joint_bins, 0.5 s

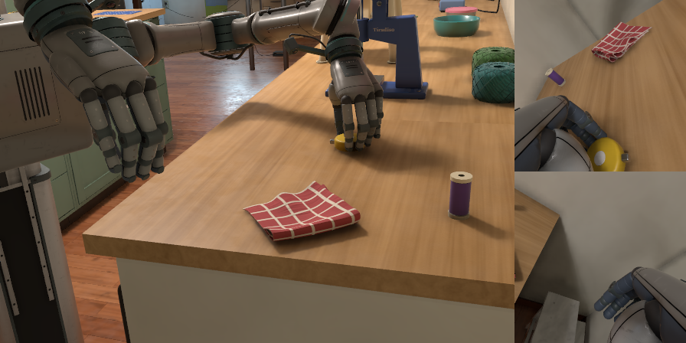R joints 135 26 60 88 84 69 -151, 611 -40 153, 0 0 -100, 99 17 0, 46, tips 15 17 122, 21 78 123, 4 78 123, -13 78 120, -27 80 107. L joints 120 98 70 103 -54 -79 -4, 481 427 20, 0 0 -100, -87 50 0, 44, tips 15 -18 122, 21 -76 123, 3 -77 123, -12 -72 119, -27 -74 108. Torso joints 675. Camera 1128 -291 354, -72 58 -37, 64 76 -6

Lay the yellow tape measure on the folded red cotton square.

128 128 128 128 128 128 128 126 128 128 128 128 128 128 128 128 128 128 128 128 128 128 128 137 122 140 123 140 104 143 82 126 144 133 128 120 129 128 125 129 128 130 128 128 130 128 128
